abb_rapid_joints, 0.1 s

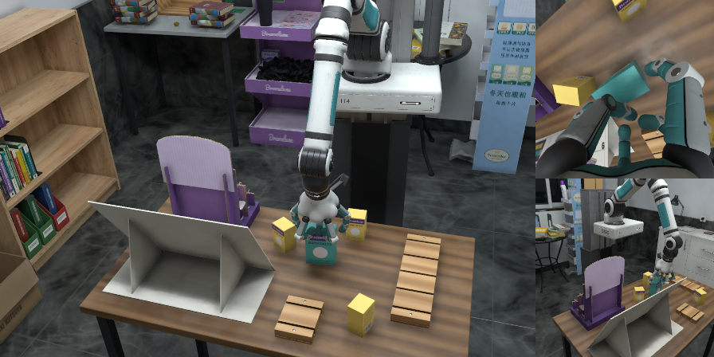R joints 9 45 106 -3 41 -7, 510 -82 110, -20 0 -98, 98 1 -20, 31, tips 0 17 125, 55 -18 147, 16 22 108, -16 21 108, -54 -18 147. Torso joints 761. Base. Camera 1665 84 1035, -81 -21 -54, -21 98 -6
MoveAbsJ [9.2,44.7,106.3,-3.1,40.6,-7.3], vmax, fine, tool0;
g_MoveTo 30.9;
Set_thumb [0.0,16.6,124.8];
Set_index [54.8,-17.6,147.0];
Set_middle [15.8,21.9,108.5];
Set_ring [-15.9,21.5,108.0];
Set_little [-54.3,-17.7,146.7];
Set_torso [760.7];
Set_base [0.0,0.0,0.0];

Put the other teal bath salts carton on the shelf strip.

MoveAbsJ [9.2,44.9,106.3,-3.1,40.3,-7.2], vmax, fine, tool0;
g_MoveTo 31.1;
Set_thumb [0.0,16.2,124.4];
Set_index [54.6,-17.7,146.9];
Set_middle [16.2,21.8,108.8];
Set_ring [-15.9,21.6,107.9];
Set_little [-54.2,-17.8,146.7];
Set_base [-0.1,-0.1,0.0];
